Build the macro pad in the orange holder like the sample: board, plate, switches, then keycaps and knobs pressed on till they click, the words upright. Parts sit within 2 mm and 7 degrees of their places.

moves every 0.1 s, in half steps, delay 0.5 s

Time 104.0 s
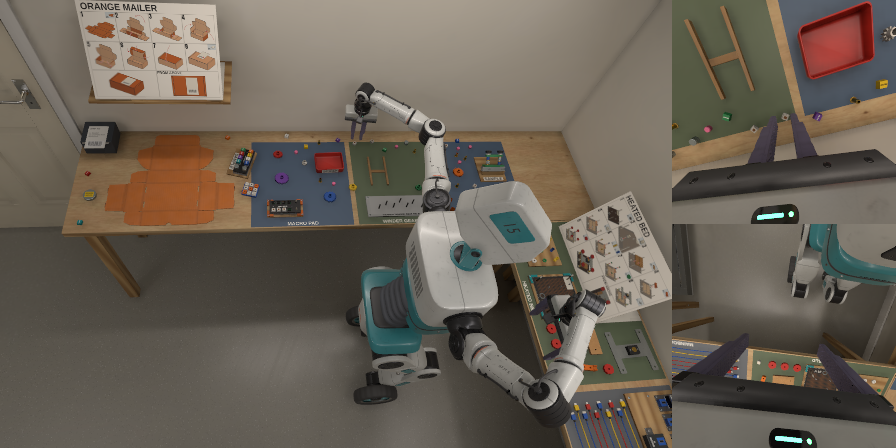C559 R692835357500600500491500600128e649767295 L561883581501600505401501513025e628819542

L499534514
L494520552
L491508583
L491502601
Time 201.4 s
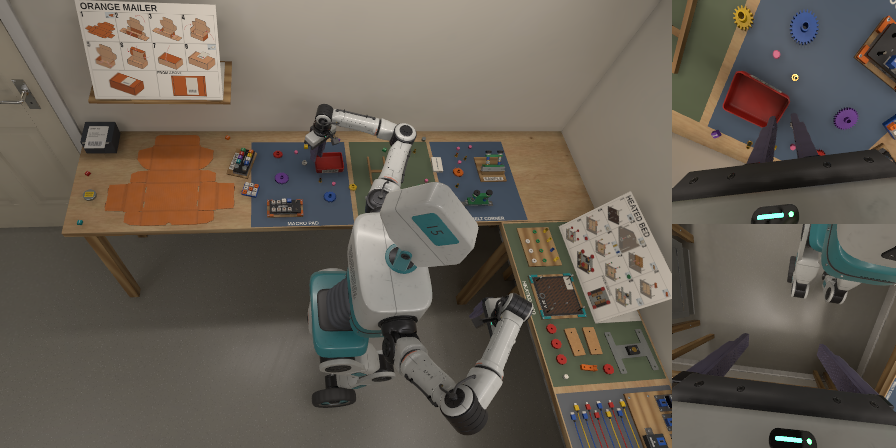C559 R643835352500600500491500600128e599767291 L520882559495600506423500436027e596820533

L537504564504530501500
L524510540504518499500
L510518519502508500500
L501522506502504500500
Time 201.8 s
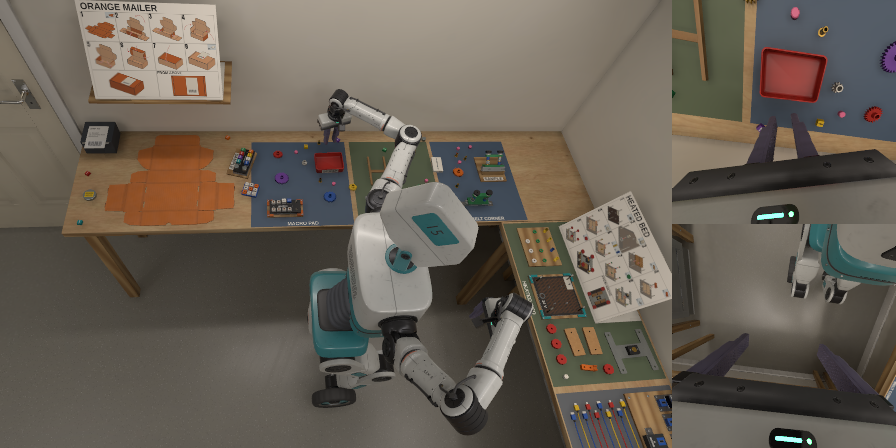C559 R643835352500600500491500600128e599767291 L534882582496599510405500470027e598819532

hold
L500504500
hold
hold
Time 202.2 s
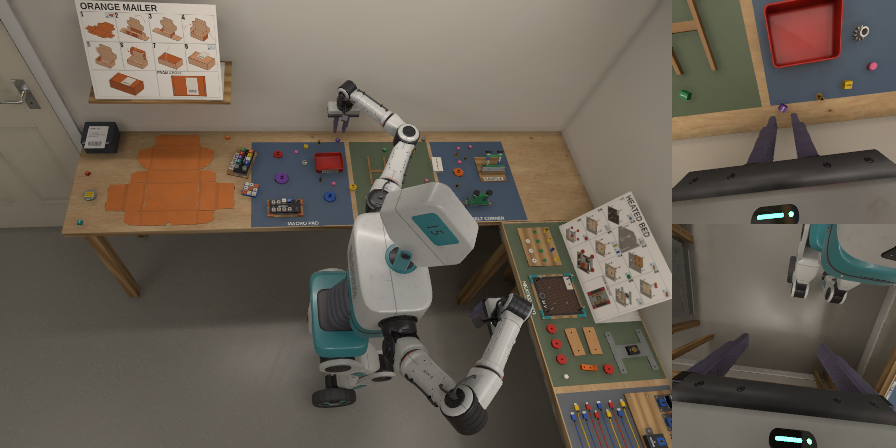C559 R643835352500600500491500600128e599767291 L542883594498599513401500490027e596820533

hold
hold
hold
L498508498500504500505
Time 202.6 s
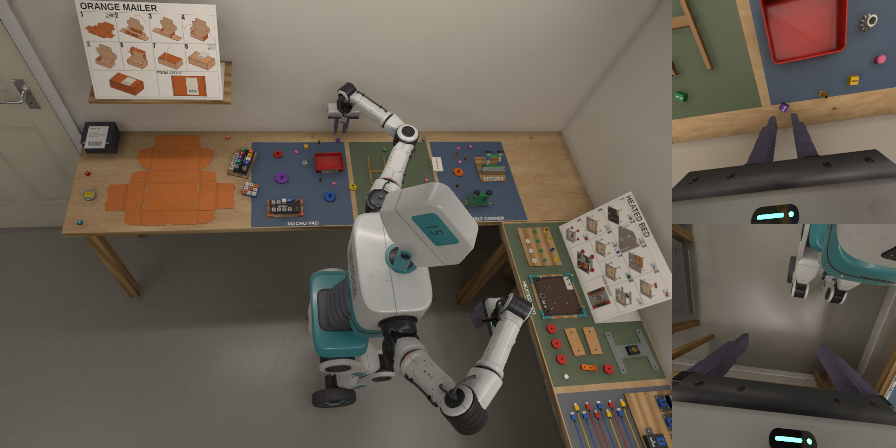C559 R643835352500600500491500600128e599767291 L542886595499599514400500491027e597820533

L497518496500510500500
L497532494500518500500
L497542494500522500500
L497542496500514500500
L500536498500506500500
L500524500
L500512500
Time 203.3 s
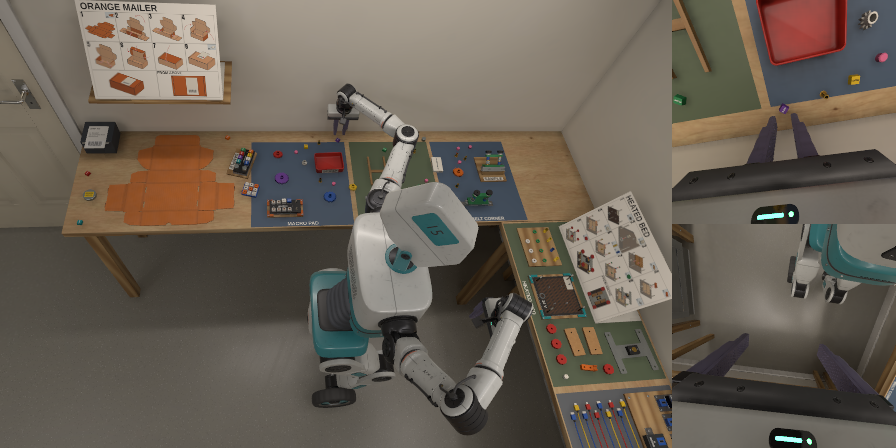C559 R643835352500600500491500600128e599767291 L541889594499599514400500496032e596821533

L500506500
hold
hold
L502504500500500500468
